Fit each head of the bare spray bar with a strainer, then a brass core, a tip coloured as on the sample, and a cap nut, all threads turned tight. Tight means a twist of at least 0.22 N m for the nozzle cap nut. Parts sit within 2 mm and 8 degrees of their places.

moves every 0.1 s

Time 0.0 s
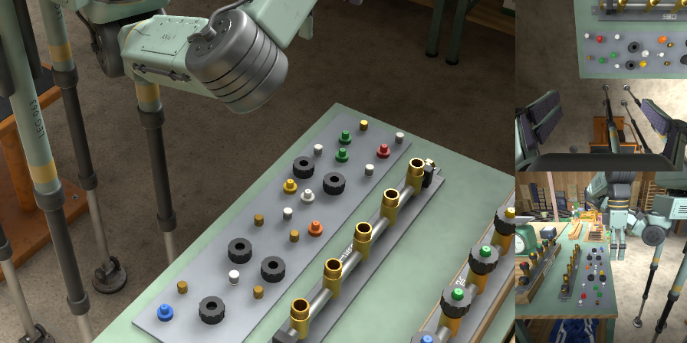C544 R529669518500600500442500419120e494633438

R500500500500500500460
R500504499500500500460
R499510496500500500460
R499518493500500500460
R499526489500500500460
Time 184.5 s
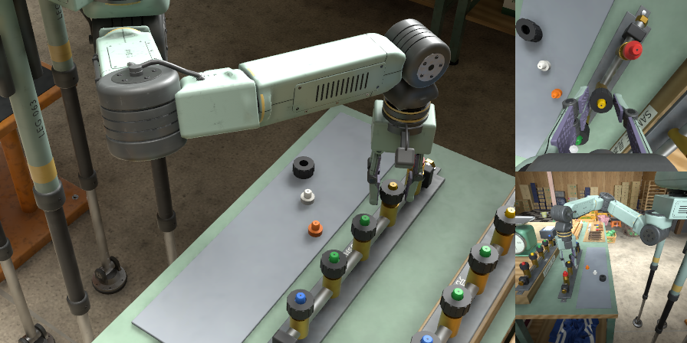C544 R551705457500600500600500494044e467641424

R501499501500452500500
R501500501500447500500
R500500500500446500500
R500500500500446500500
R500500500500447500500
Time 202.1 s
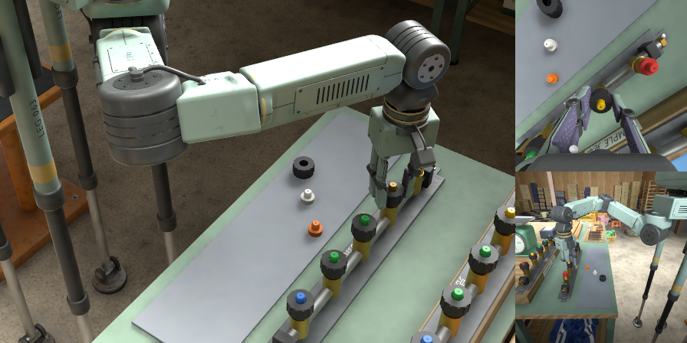C544 R551706457500600500599500515034e467642424

R499501499500540500500
R500500500500527500500e500499500
R500500500500514500500
R500500500500506500500e500505498
hold
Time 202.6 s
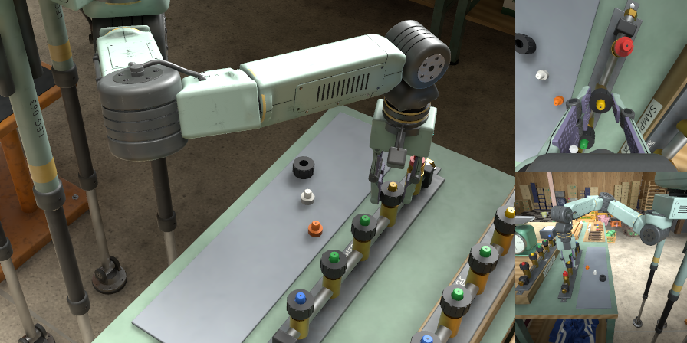C544 R551706457500600500596500473033e467641424

hold
R499500500500501500511
hold
hold
hold
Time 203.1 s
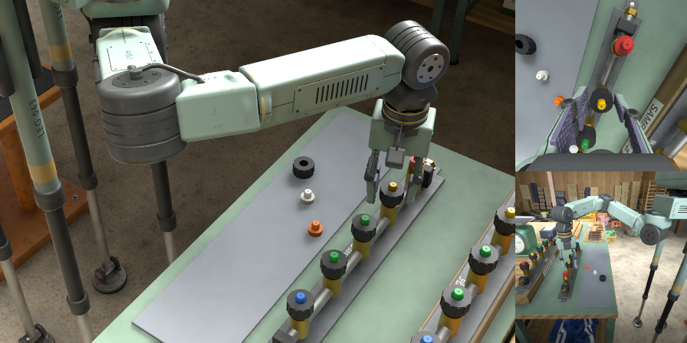C544 R551706457500600500596500472044e467641424

R501499500
R500495500
R500488500500499500500
R499480500500490500500
R497475503500479500500
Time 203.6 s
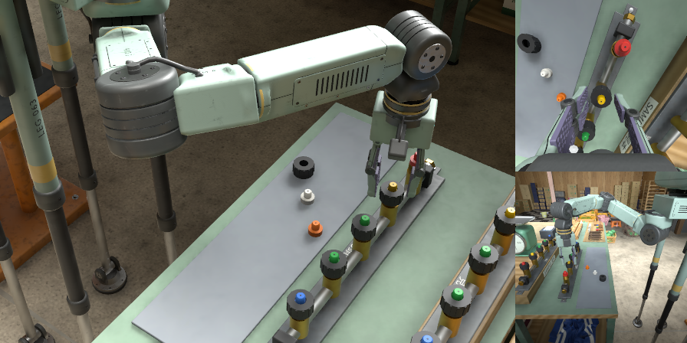C544 R551701457500600500598500478044e467640424

R488481513500467500500
R479492522500457500500
R474504526500453501500
R474513527500452501500e495522492
R475518527501453501500
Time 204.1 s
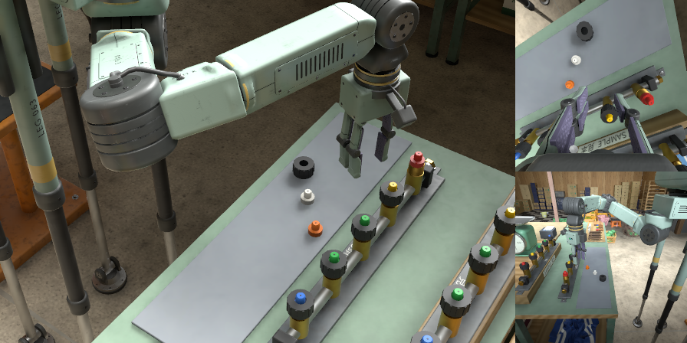C544 R540698468500600499585500553044e463645422

R475518526501453501500
R475518526500453500500
R476518526500453500500
R475519526500452501500
R476518525501453501500e504523497
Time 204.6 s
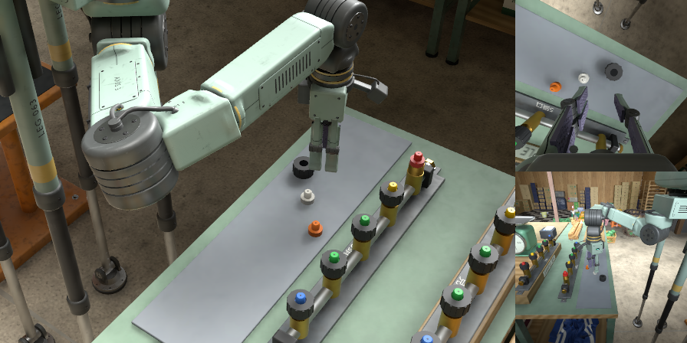C544 R526708483500600499510501600044e462656419

R481516520501453500500e505526498
R486513514500454500500
R492509508500463501500
R498505503500474501500
R500503500500485500500
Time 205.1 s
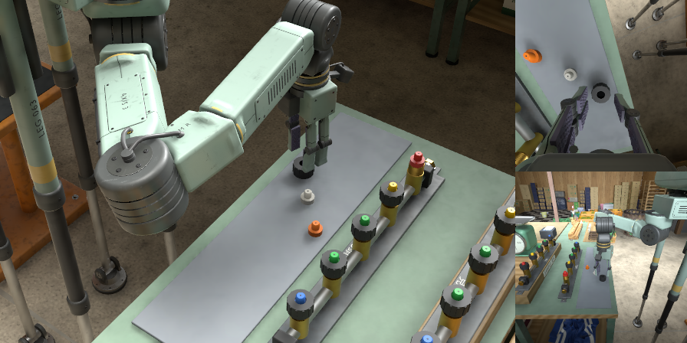C544 R520714489500600500443500582044e465666419

hold
hold
hold
hold
R500507500
R500514499
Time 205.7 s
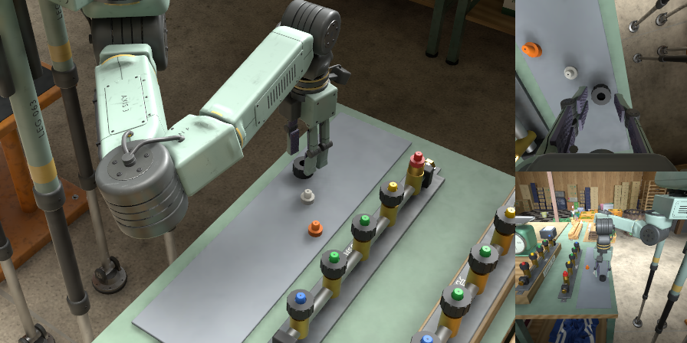C544 R520717489500600500437500577044e465667419

R500515499
R500512500
R500508501
R500504500500500500484
R500501500
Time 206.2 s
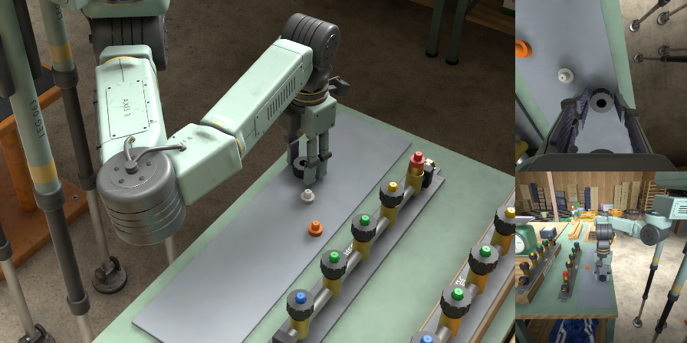C544 R520722489500600500437500577041e464669419

hold
R500499500
hold
hold
R500499500500500500492
R500494500
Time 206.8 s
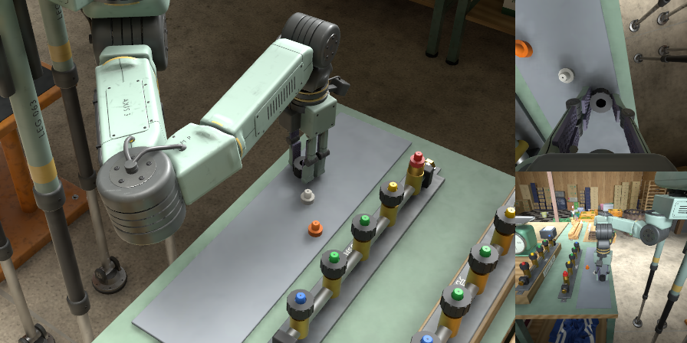C544 R520721489500600500437500577033e464669419

R502487499500498500500
R510480497500489500500
R519476494500478501500e510482502
R529474490500464501500e515479504
R535475488500453500500e516479505
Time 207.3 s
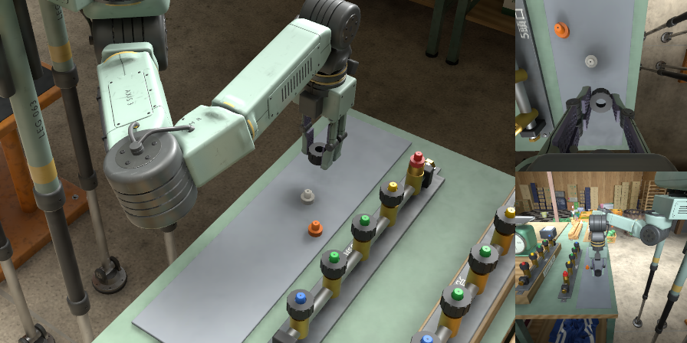C544 R528710487499600500415499553033e469662420

R538476487500449499500e517480506
R539477487500448499500e517480507
R539477486500448499500e519481509
R539478486500448500500e519479510
R540480486500448499500e522485511
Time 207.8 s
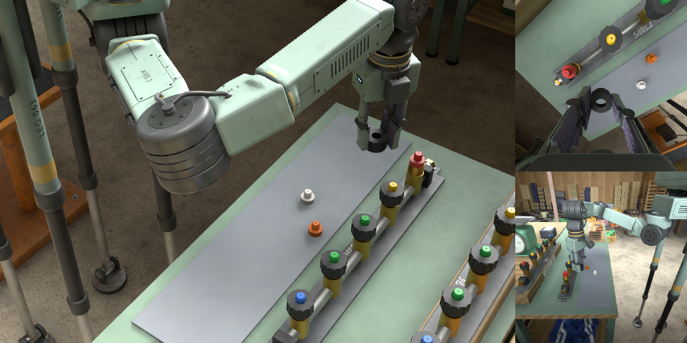C544 R549697479499600501409499458033e479651424

R539484487500448499500e522489511
R531495489499448499500e518494509
R520506493499450499500e512505504
R510509496500458499500
R503507499500471499500
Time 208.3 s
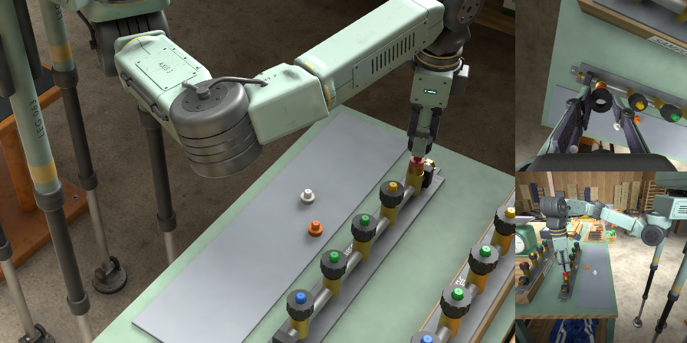C544 R564695474500600500478500402033e488651428

R500504500500484499500
R500501501500495500500
R500500500
hold
hold
hold
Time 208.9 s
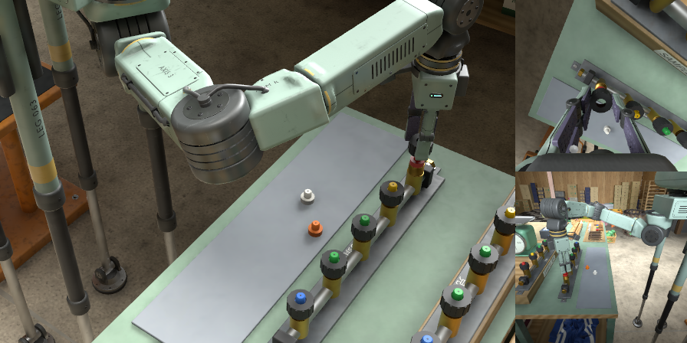C544 R564696474500600500492500400033e488652428

R500506500
R500512500
R500514500
R500513500
R500511500
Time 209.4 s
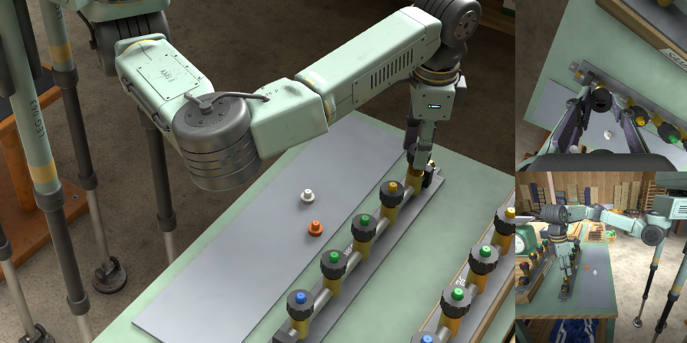C544 R564702475500600500492500400033e488655427

R500508500
R500505500
R500503500500502500500
R500502500500514500500
R500502500500528500500
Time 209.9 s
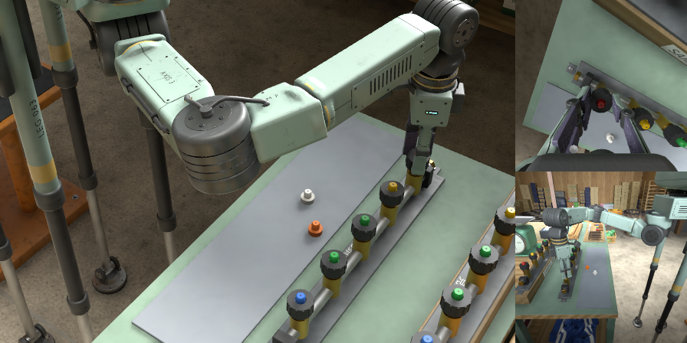C544 R564704475500600500483500401033e488656427

R500502500500541500500
R500502500500550500500
R500502500500555500500
R500502500500555500500
R500502500500555500500
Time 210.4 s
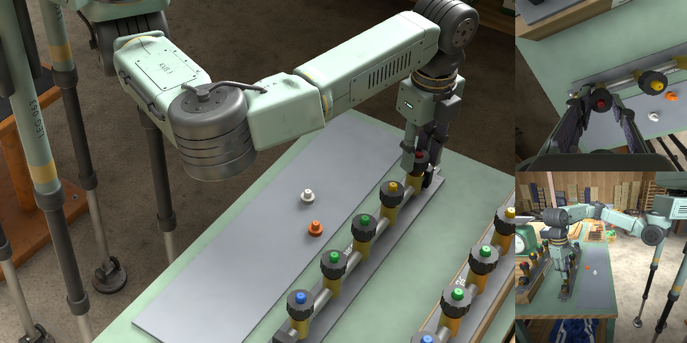C544 R564704475500600500418500443033e487650428

R500502500500556500500
R500502500500556500500
R500502500500555500500
R500502500500555500500
R500502500500555500500
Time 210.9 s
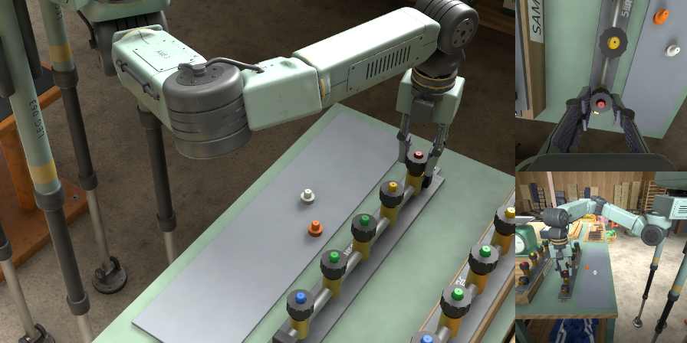C544 R564704475500600500414500552033e485643429

R500502500500556500500e500495502
R500502500500556500500e501501500
R500502500500555500500
R500502500500554500500e501503499
R500502500500555500500
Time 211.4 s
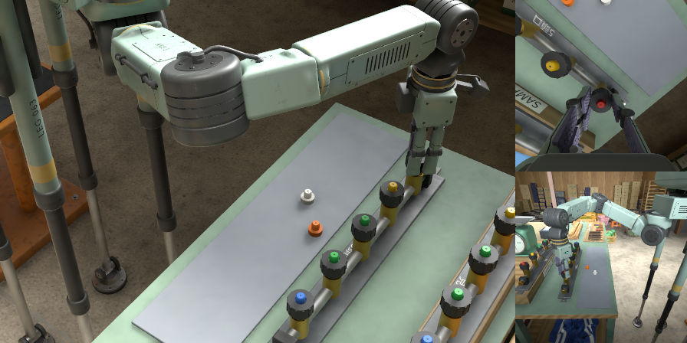C544 R564704475500600500501500600033e485641430

R500502500500556500500e500498501
R500502500500555500500e501505499
R500502500500555500500
R500502500500555500500e501501500
R500502500500555500500e500505498
